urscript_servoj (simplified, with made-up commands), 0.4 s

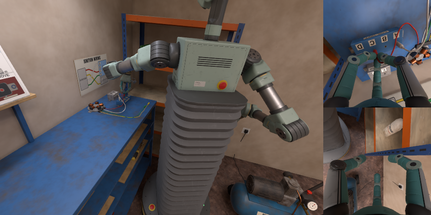R joints -51 22 20 131 -148 58 -158, 200 -317 837, 55 25 -80, 64 -74 21, 59, tips 0 -38 146, 32 19 147, -32 19 147. L joints 50 50 -52 79 104 -128 60, 483 451 930, -15 17 -97, -98 7 16, 3, tips 0 9 147, 10 -5 145, -8 -4 147. Torso joints 492. Base. Camera -654 284 1427, 87 -12 -48, -9 -99 9
right: servoj([-0.8970, 0.3855, 0.3436, 2.2811, -2.5778, 1.0167, -2.7507])
right: rq_move(149)
right: set_thumb([0.000, -0.038, 0.146])
right: set_index([0.032, 0.019, 0.147])
right: set_middle([-0.032, 0.019, 0.147])
left: servoj([0.8758, 0.8758, -0.9010, 1.3823, 1.8176, -2.2264, 1.0500])
left: rq_move(249)
left: set_thumb([0.000, 0.009, 0.147])
left: set_index([0.010, -0.005, 0.145])
left: set_middle([-0.008, -0.004, 0.147])
set_torso([0.492])
set_base([0.000, 0.000, 0.0000])

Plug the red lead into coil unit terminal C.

right: servoj([-0.8958, 0.3858, 0.3431, 2.2819, -2.5800, 1.0187, -2.7493])
right: rq_move(148)
right: set_thumb([0.000, -0.038, 0.147])
right: set_middle([-0.033, 0.019, 0.147])
left: servoj([0.7359, 0.9672, -0.7424, 1.4579, 1.7695, -1.9691, 0.8628])
left: rq_move(254)
left: set_thumb([0.000, 0.008, 0.146])
left: set_index([0.010, -0.006, 0.146])
left: set_middle([-0.005, -0.003, 0.145])
set_base([0.000, 0.000, 0.0003])
